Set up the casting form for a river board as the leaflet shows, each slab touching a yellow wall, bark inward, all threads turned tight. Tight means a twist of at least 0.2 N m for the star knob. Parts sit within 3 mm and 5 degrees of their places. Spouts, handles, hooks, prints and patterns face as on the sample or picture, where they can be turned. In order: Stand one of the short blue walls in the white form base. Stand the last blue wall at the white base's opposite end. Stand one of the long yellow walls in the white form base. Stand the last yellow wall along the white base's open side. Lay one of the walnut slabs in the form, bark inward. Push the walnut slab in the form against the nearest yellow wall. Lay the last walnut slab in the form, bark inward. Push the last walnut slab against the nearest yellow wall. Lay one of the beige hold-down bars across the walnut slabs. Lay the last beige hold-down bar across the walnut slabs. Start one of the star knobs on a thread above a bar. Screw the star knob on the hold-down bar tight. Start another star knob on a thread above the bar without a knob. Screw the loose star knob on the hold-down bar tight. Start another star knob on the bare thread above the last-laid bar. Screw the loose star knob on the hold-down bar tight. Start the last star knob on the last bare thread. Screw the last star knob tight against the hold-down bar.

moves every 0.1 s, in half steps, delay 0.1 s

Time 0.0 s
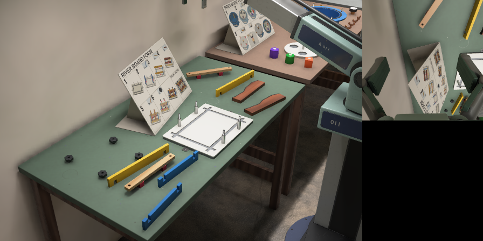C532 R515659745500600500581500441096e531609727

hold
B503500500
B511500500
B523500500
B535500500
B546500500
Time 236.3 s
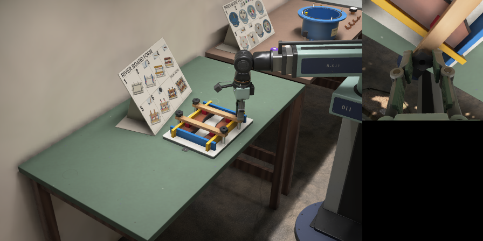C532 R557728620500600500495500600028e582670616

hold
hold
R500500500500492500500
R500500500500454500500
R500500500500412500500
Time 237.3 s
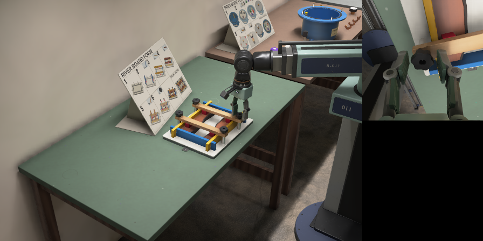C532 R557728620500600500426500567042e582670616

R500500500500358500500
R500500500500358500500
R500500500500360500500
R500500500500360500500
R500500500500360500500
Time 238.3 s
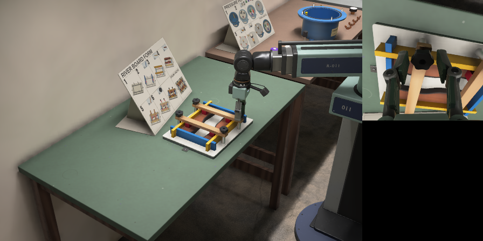C532 R557728620500600500471500404042e582670616

R500500500500360500500
R500500500500358500500
R500500500500358500500
R500500500500360500500
R500500500500360500500
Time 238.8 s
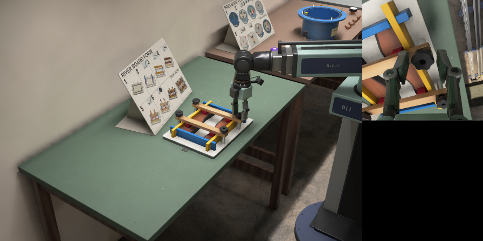C532 R557728620500600500566500425042e581670616

R500500500500360500500
R500500500500360500500
R500500500500360500500
R500500500500366500500
R500500500500404500500
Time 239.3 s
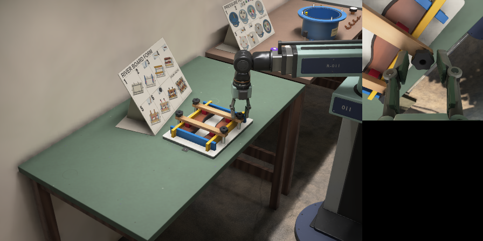C532 R557728620500600500599500515042e581670616

R500500500500448500500
hold
R500500500500494500460
R500500500500498500460
R500500500500500500460
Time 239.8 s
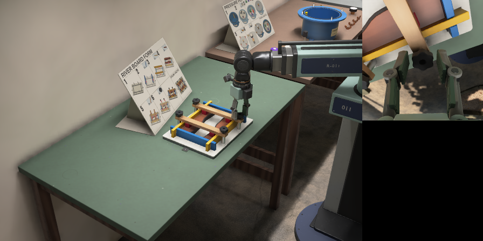C532 R557728620500600500584500554042e581670616

R500500500500500500466
hold
hold
R500500500500508500500
R500500500500546500500
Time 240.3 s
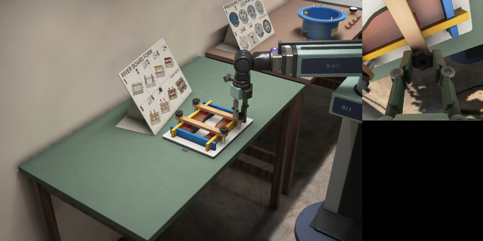C532 R557728620500600500584500555028e581670616

R500500500500588502500
R500500500500622502500
R500500500500634502500
R500500500500638502500
R500500500500640500500
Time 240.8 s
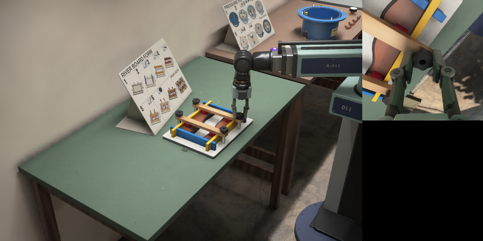C532 R557728620500600500599500489028e581670616

R500500500500640500500
R500500500500642500500
R500500500500640500500
R500500500502640500500
R500500500502640500500
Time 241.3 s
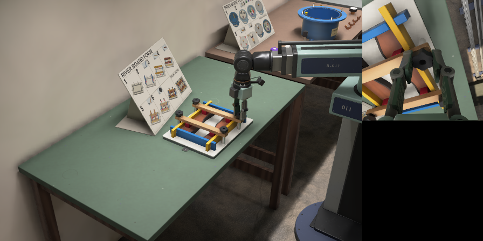C532 R557728620500600500544500410028e581670617

R500500500502640500500
R500500500502642500500
R500500500502642500500
R500500500500642500500
R500500500500640500500
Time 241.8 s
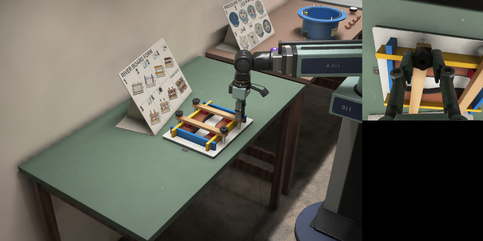C532 R557728620500600500447500415028e582670617

R500500500500640500500
R500500500500640498500
R500500500500640498500
R500500500500640498500
R500500500500640498500
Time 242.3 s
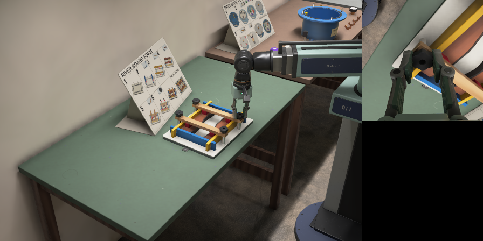C532 R557728620500600500400500499028e582670616

R500500500500640498500
R500500500500640500500
R500500500500640500500
R500500500500642500500
R500500500500634500500
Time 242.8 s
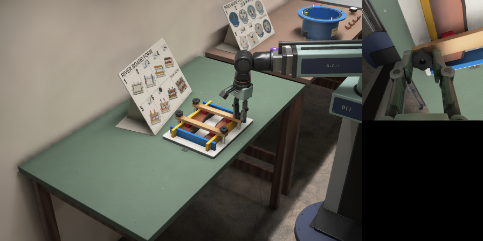C532 R557729620500600500445500584028e582670616

R500500500500596500500
R500500500500552500500
hold
hold
hold
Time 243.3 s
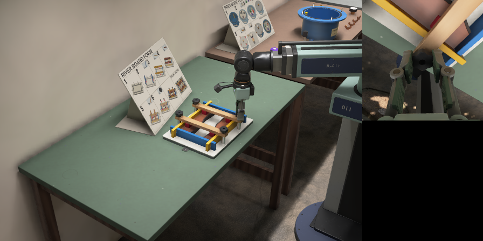C532 R557729620500600500494500600028e582670616

hold
R500500500500500500514
hold
hold
hold
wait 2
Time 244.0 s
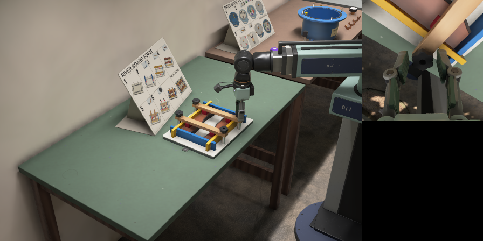C532 R557729620500600500495500600042e582670616

R500500500500476500500
R500500500500434500500
R500500500500394500500
R500500500500370500500
R500500500500362500500
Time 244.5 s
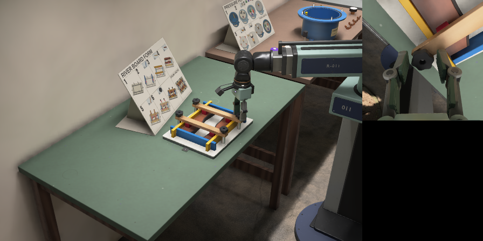C532 R557729620500600500457500590042e582670616

R500500500500360498500
R500500500500360498500
R500500500500360500500
R500500500500360500500
R500500500500360500500
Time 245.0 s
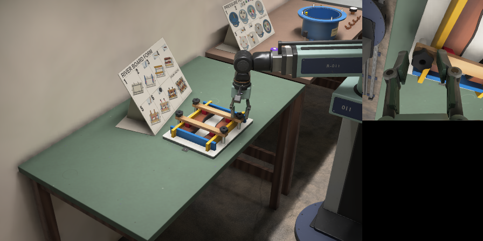C532 R557729620500600500401500513042e582670616

R500500500500360500500
R500500500500360500500
R500500500500360500500
R500500500500360500500
R500500500500360498500
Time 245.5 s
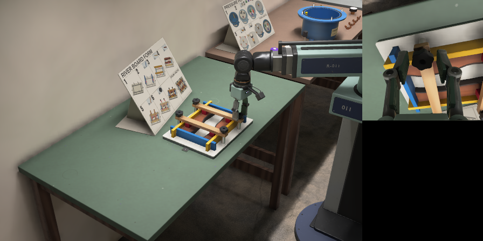C532 R557729620500600500436500423042e582670616

R500500500500360498500
R500500500500360500500
R500500500500358500500
R500500500500358500500
R500500500500360500500
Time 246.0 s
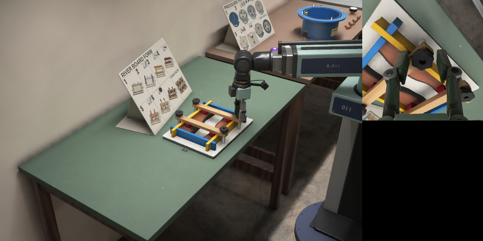C532 R557729620500600500531500405042e582670616

R500500500500360500500
R500500500500360500500
R500500500500360500500
R500500500500360500500
R500500500500360500500
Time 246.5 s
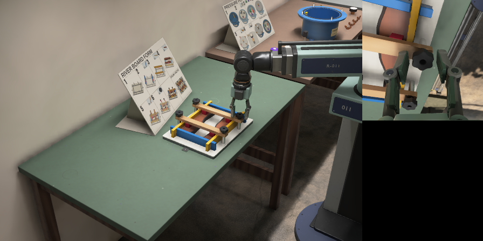C532 R557729620500600500597500475042e581670616

R500500500500360500500
R500500500500384500500
R500500500500426500500
hold
hold
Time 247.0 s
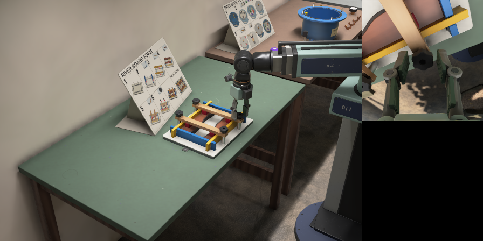C532 R557729620500600500585500552042e582670616

R500500500500498500460
R500500500500500500460
R500500500500500500460
R500500500500500500467
hold
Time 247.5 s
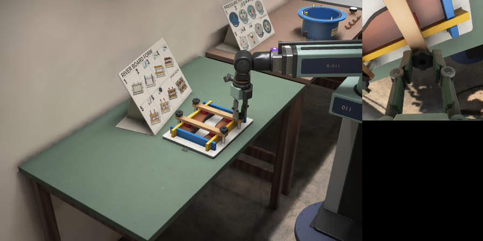C532 R557729620500600500584500554028e582670616

hold
R500500500500524500500
R500500500500566500500
R500500500500608500500
R500500500500630500500
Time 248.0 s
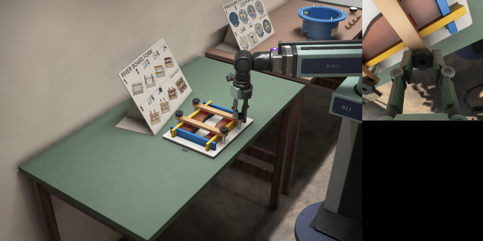C532 R557729620500600500593500536028e582670616

R500500500500638500500
R500500500500640500500
R500500500500640500500
R500500500500640500500
R500500500500640500500
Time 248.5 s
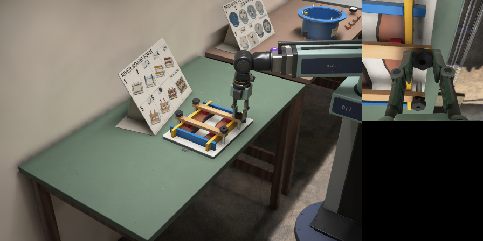C532 R557729620500600500582500443028e582670616

R500500500500640500500
R500500500500640500500
R500500500500642500500
R500500500500642500500
R500500500500640500500
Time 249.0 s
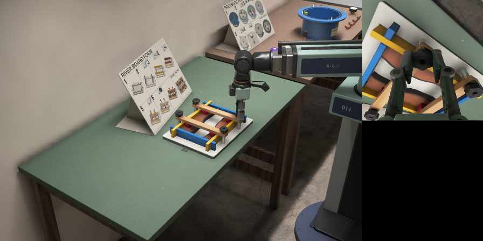C532 R557729620500600500495500400028e582670616

R500500500500640500500
R500500500500640500500
R500500500500640500500
R500500500500640500500
R500500500500642500500
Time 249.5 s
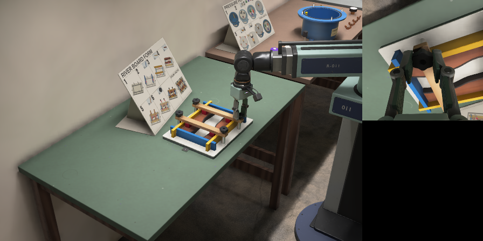C532 R557729620500600500413500450028e582670616

R500500500500642500500
R500500500500642500500
R500500500500640500500
R500500500500640500500
R500500500500640500500
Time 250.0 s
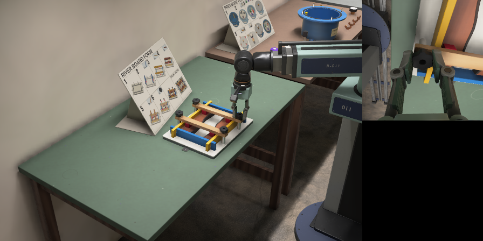C532 R557729620500600500412500547028e582670616

R500500500500640500500
R500500500500640500500
R500500500500616500500
R500500500500574500500
hold
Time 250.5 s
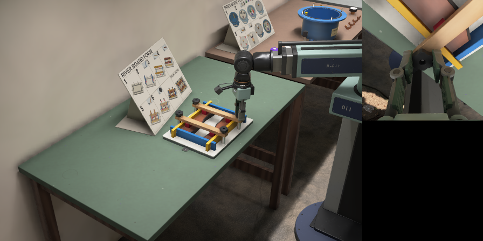C532 R557729620500600500486500599028e582670616

R500500500500512500500
hold
hold
R500500500500500500514
hold
